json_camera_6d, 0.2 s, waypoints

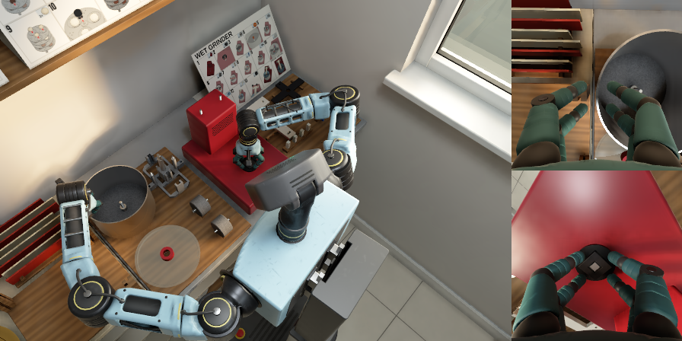R -25 -33 1442, 0 52 86, -100 3 -2, 30, tips 19 -23 131, 19 23 131, -19 23 131, -19 -24 131. L -534 126 1248, -26 29 92, 69 -61 38, 26, tips 19 21 131, 19 -21 131, -19 -21 131, -19 21 131. Base. Camera 1311, 1 -52 -85
{"right": {"position": [-0.025, -0.033, 1.442], "rotation": [0.039, 0.855, -0.517, -0.999, 0.031, -0.024], "gripper": 0.030, "thumb": [0.019, -0.023, 0.131], "index": [0.019, 0.023, 0.131], "middle": [-0.019, 0.023, 0.131], "ring": [-0.019, -0.024, 0.131]}, "left": {"position": [-0.534, 0.126, 1.248], "rotation": [-0.676, -0.735, 0.042, 0.691, -0.613, 0.383], "gripper": 0.026, "thumb": [0.019, 0.021, 0.131], "index": [0.019, -0.021, 0.131], "middle": [-0.019, -0.021, 0.131], "ring": [-0.019, 0.021, 0.131]}, "base": [0.000, 0.000, 0.000]}

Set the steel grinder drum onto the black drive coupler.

{"right": {"position": [-0.033, -0.046, 1.418], "rotation": [0.057, 0.859, -0.509, -0.998, 0.042, -0.040], "gripper": 0.029, "thumb": [0.019, -0.023, 0.131], "index": [0.019, 0.023, 0.131], "middle": [-0.019, 0.021, 0.131], "ring": [-0.019, -0.024, 0.131]}, "left": {"position": [-0.534, 0.126, 1.248], "rotation": [-0.676, -0.736, 0.042, 0.691, -0.613, 0.384], "gripper": 0.026, "thumb": [0.019, 0.021, 0.131], "index": [0.019, -0.021, 0.131], "middle": [-0.019, -0.021, 0.131], "ring": [-0.019, 0.021, 0.131]}, "base": [0.000, 0.000, 0.000]}
